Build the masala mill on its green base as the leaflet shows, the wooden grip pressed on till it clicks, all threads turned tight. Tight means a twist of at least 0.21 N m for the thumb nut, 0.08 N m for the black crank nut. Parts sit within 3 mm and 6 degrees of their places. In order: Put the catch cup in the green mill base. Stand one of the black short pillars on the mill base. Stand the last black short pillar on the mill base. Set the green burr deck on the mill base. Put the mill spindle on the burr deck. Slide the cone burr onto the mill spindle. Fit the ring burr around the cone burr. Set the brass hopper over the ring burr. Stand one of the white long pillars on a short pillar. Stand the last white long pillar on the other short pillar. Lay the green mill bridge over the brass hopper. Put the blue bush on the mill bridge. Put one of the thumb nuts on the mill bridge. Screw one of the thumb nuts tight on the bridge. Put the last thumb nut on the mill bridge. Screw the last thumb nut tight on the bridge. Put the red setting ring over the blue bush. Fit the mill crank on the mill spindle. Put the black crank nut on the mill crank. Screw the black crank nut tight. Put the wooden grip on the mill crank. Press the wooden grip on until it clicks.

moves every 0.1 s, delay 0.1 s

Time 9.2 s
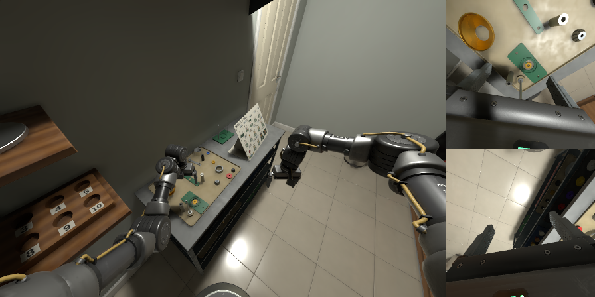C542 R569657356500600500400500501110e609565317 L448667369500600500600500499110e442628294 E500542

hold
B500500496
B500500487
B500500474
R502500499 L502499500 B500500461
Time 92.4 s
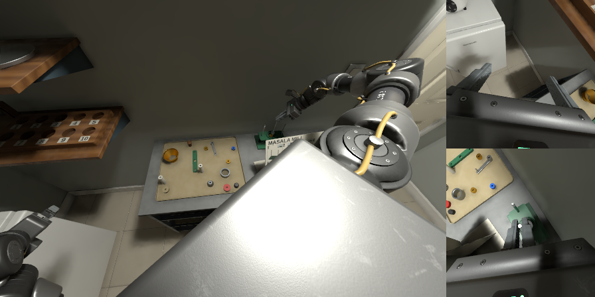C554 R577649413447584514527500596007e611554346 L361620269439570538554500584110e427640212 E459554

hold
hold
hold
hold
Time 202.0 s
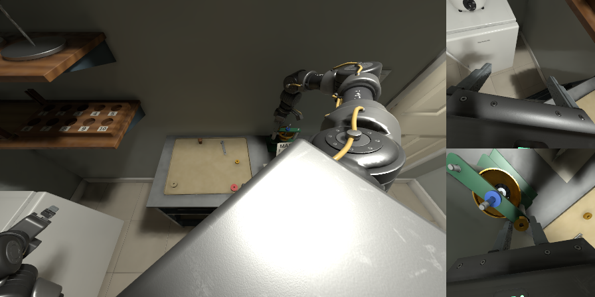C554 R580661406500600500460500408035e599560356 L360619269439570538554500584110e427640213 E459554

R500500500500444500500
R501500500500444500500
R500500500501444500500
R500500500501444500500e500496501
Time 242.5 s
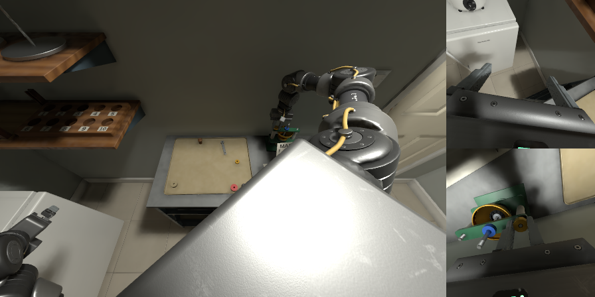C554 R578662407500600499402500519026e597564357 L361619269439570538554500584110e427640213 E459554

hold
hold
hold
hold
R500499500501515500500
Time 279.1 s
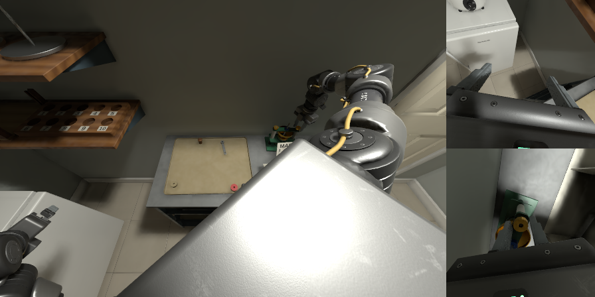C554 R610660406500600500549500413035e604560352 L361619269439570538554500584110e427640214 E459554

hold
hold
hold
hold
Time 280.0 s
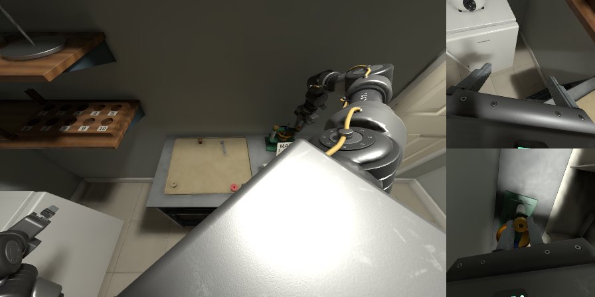C554 R610660405499600499532500405025e605561352 L361619269439570538554500584110e426640214 E459554

R500499500500558500500
R500499500500559500500e500496499
R500499500500558500500
R500499501500557500500
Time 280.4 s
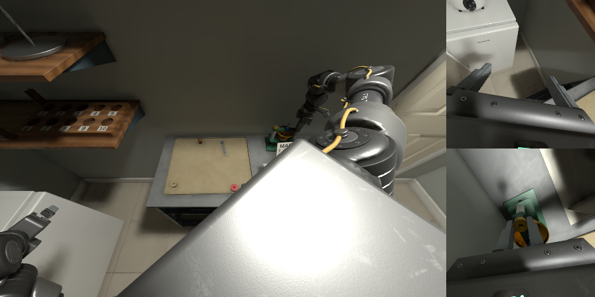C554 R610661405499600500456500410025e605561352 L361619269439570538554500584110e427640213 E459554

R500499501500557500500
R500499501500558500500
R500499501500558500500
R500500501500558499500
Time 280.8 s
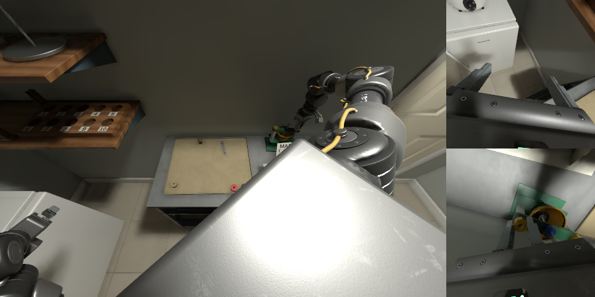C554 R610661405499600500405500467025e605562351 L361620269439570538554500584110e427641213 E459554

R500500501500558499500
R501500501500558500500
R501500501500559500500
R501500501500558499500
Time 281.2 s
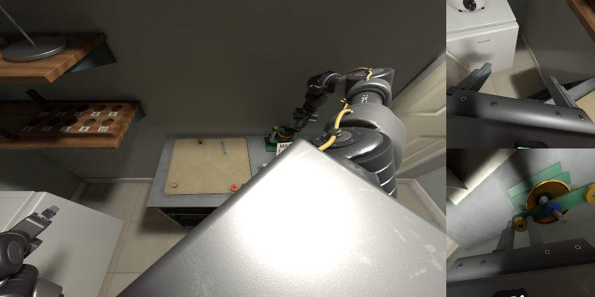C554 R610661406500600500410500544025e605563351 L361620269439570538554500584110e427641213 E459554

R501500501500555499500
R501500501500536500500
hold
R501499501500503499500
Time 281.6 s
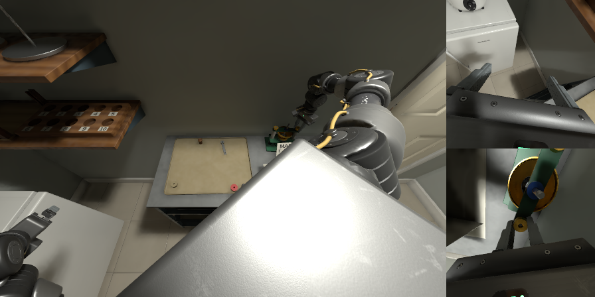C554 R610661406500600500452500588025e605563351 L361620269439570538554500584110e427641213 E459554

hold
hold
hold
R501499501500499500510
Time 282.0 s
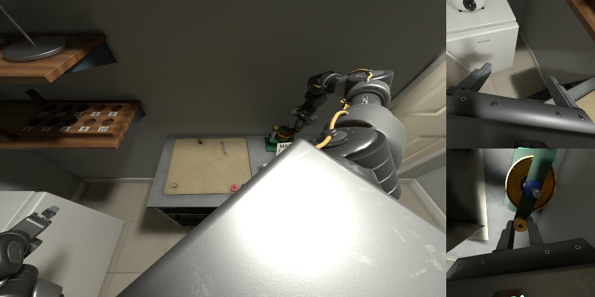C554 R610661406500600500453500588025e605563351 L361620269439570538554500584110e427641213 E459554

hold
hold
hold
R500500499500489499500
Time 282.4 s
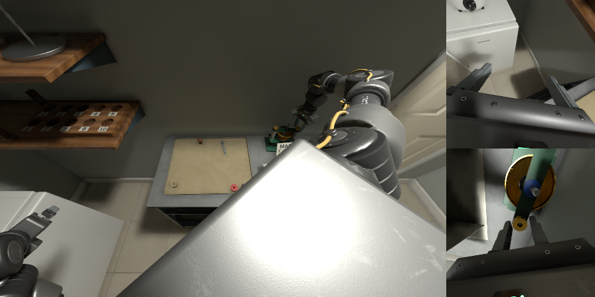C554 R610661406500600500453500588035e605563351 L361620269439570538554500584110e427641213 E459554

R500500499500468500500
R500500499500451500500
R500500500500445500500
R499500500500444500500
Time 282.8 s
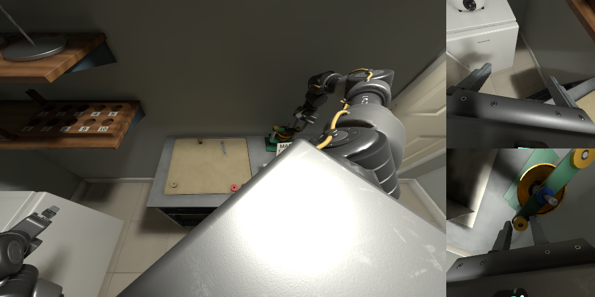C554 R610661406500600501413500550035e605563351 L361620269439570538554500584110e427641213 E459554

R499499500500444500500
R500499499500444500500
R500500499500443500500
R500500500500444500500
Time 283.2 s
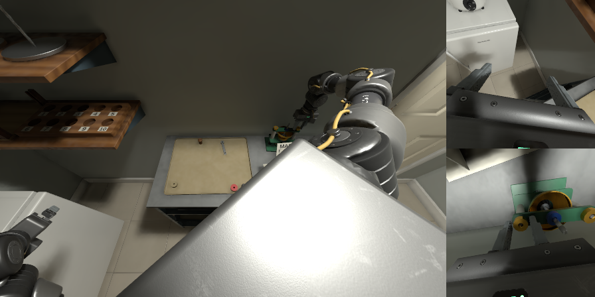C554 R610661405500600501403500476035e606562351 L361620269439570538554500584110e427641213 E459554

R499500500500444500500
R500500500500444500500
R499500500500443500500e498494502
R500500500500444500500
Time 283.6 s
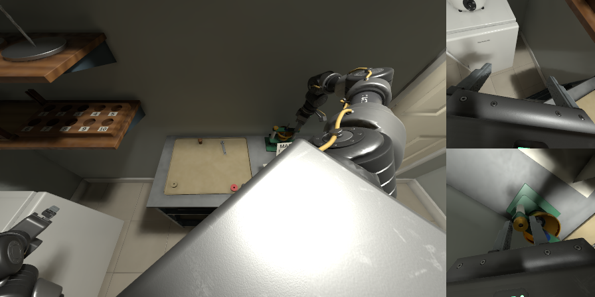C554 R610661405499600500448500415035e605561351 L361620269439570538554500584110e427641213 E459554

R500499499500444500500
R500500499500444500500
R500499500500444500500
R500500500500455500500
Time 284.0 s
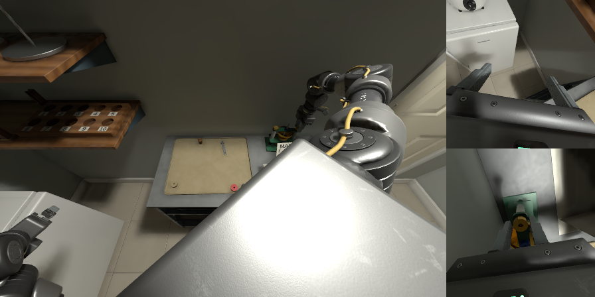C554 R610661406499600499521500402035e604560352 L361620269439570538554500584110e427641213 E459554

R500500500500475500500
hold
hold
R500499499501501500480
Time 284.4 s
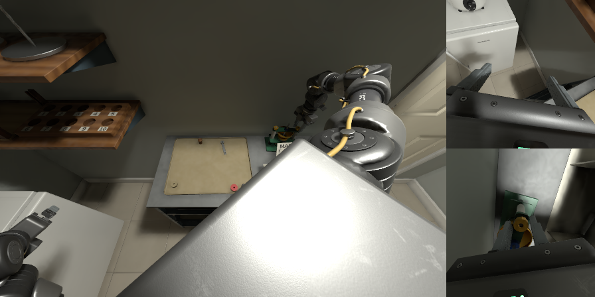C554 R610661406499600499542500409035e604560352 L361620269439570538554500584110e427641213 E459554

hold
hold
hold
hold
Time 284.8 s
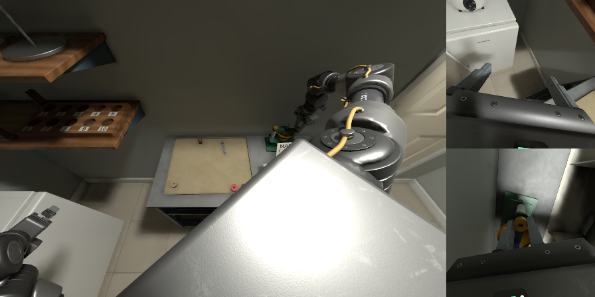C554 R610661405499600500542500409025e605560352 L361620269439570538554500584110e427640213 E459554

hold
R500500500500511500500
R500500500500531500500
R500500500500548500500
R500500500500555500500
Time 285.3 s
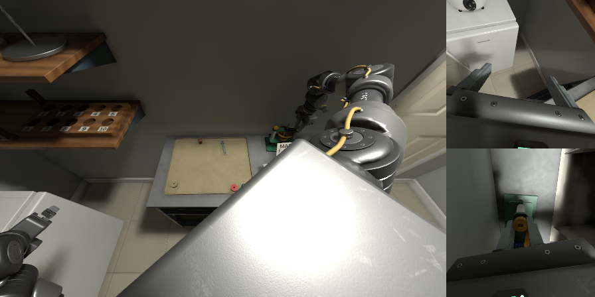C554 R610661406499600500507500400025e605560352 L361620269439570538554500584110e427641213 E459554

R500500500500556500500
R500500500500556500500
R500500500500555500500
R500500500500556500500
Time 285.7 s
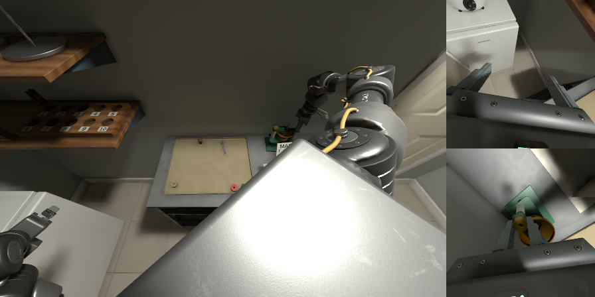C554 R610661405500600501436500423025e605561351 L361620269439570538554500584110e427641213 E459554

R500500500500556500500
R500500500500557500500
R500500500500556500500
R500500500500556500500
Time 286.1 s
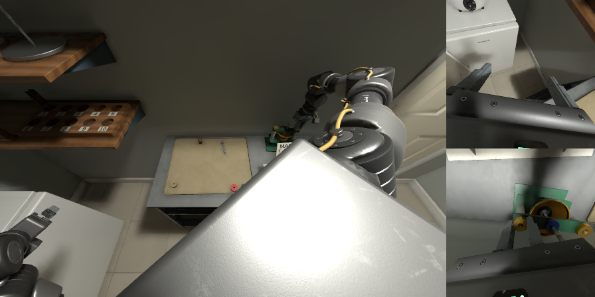C554 R610661405500600501401500489025e605562351 L361620269439570538554500584110e427641213 E459554

R500500500500556500500
R500500500500556500500
R500500500500556500500
R500500500500556500500e499500500
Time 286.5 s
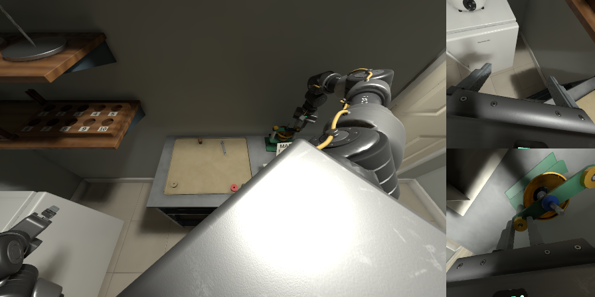C554 R610661405501600500421500561025e605563351 L361620269439570538554500584110e427641213 E459554

R500500500500545500500
R500500500500525500500
hold
hold
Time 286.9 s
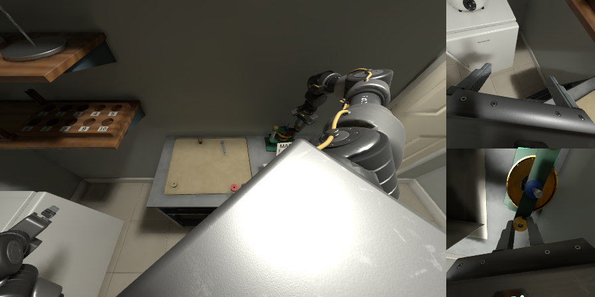C554 R610661406501600500451500587025e605563351 L361619269439570538554500584110e427640213 E459554

hold
R500500500500500500510
hold
hold
hold
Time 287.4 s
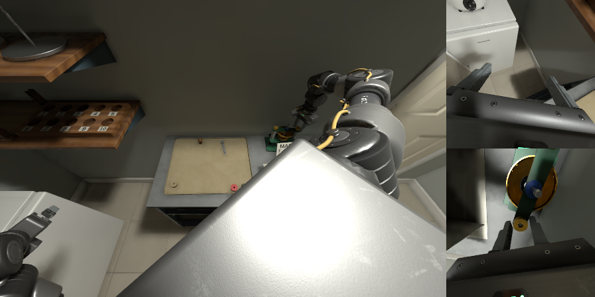C554 R610661406501600500451500587035e605563351 L361619269439570538554500584110e427640213 E459554

R500500500500488500500
R500500499500468500500
R499500499500451500500
R500499500500445500500
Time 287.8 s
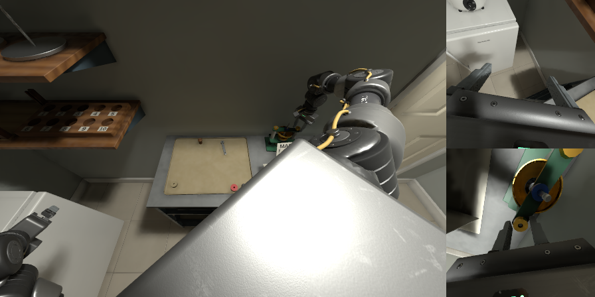C554 R610661405501600500423500564035e605563351 L361619269439570538554500584110e427640213 E459554

R500499500500444500500
R500499500500444500500
R500500500500443500500
R500500500500444500500
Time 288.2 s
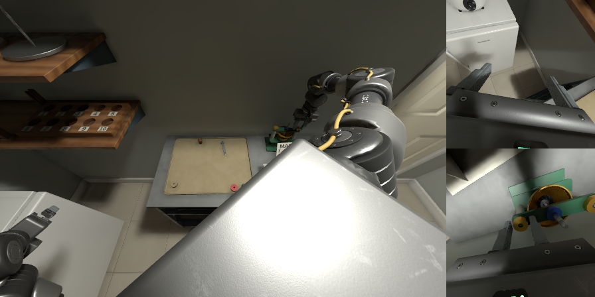C554 R610661405500600501400500492035e605562351 L361619269439570538554500584110e427640213 E459554

R499500500500444500500
R499500499500444500500
R500500500500443500500
R500500500500443500500
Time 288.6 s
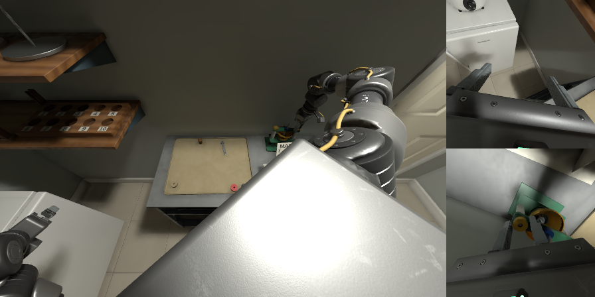C554 R610661405500600501434500425035e605561351 L361619269439570538554500584110e427640213 E459554

R499500500500444500500
R500500499500444500500
R500499500500444500500e498495503
R501499500500443500500
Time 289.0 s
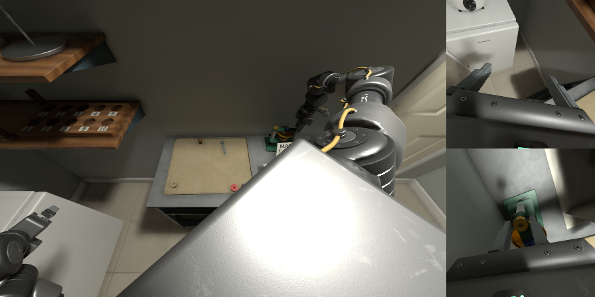C554 R610661405499600500514500401035e605561352 L361619269439570538554500584110e427641213 E459554

R499499500500455500500
R500500499500476500500
hold
hold
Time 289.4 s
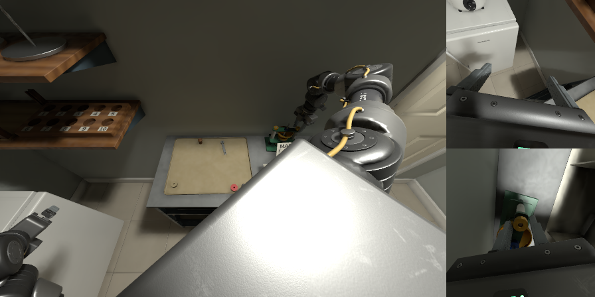C554 R610661405499600500544500410035e604560352 L361620269439570538554500584110e427641213 E459554

R500500500500500500480
hold
hold
hold
hold
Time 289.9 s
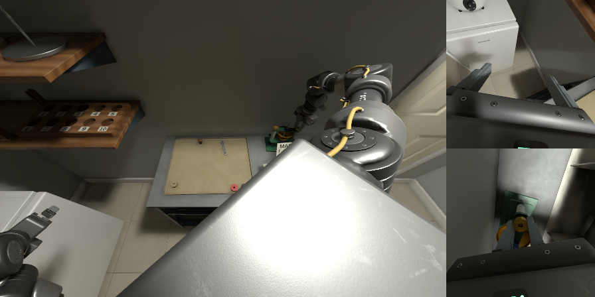C554 R610661405499600500544500410025e604560352 L361620269439570538554500584110e427641213 E459554

hold
R500500500500512500500
R500500500500532500500
R500500500500549500500
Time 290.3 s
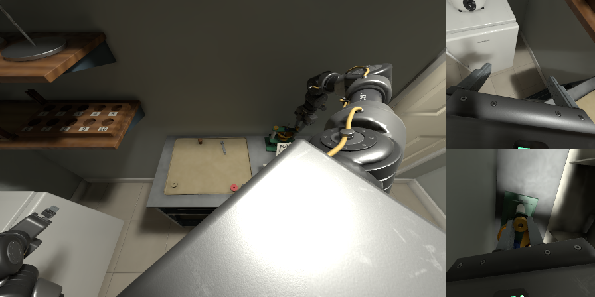C554 R610661405499600500527500404025e604560352 L361620269439570538554500584110e427641213 E459554

R500500500500556500500
R500500500500556500500
R500500500500556500500
R500500500500556500500
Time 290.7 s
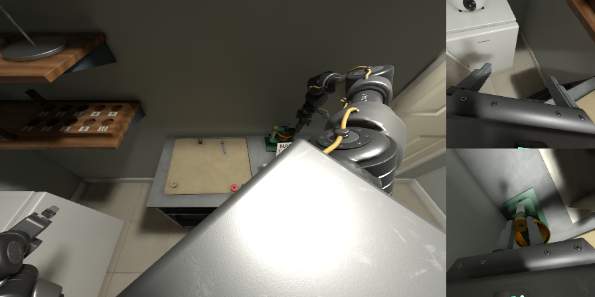C554 R610661405499600501453500412025e605561351 L361620269439570538554500584110e427641213 E459554

R500500500500556500500
R500500500500556500500
R500500500500557500500
R500500500500557500500
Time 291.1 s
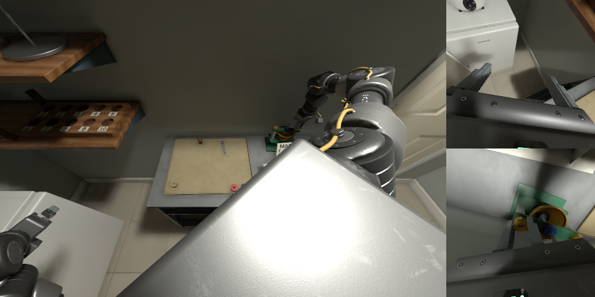C554 R610661405500600501405500469025e606562351 L361620269439570538554500584110e427641213 E459554

R500500500500556500500
R500500500500557500500
R500500500500556500500
R500500500500556500500
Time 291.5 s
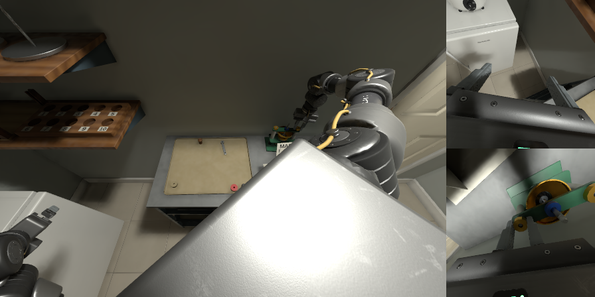C554 R610661406500600501410500544025e605563351 L361620269439570538554500584110e427641213 E459554

R500500500500556500500e499500501
R500500500500545500500
R500500500500525500500
hold
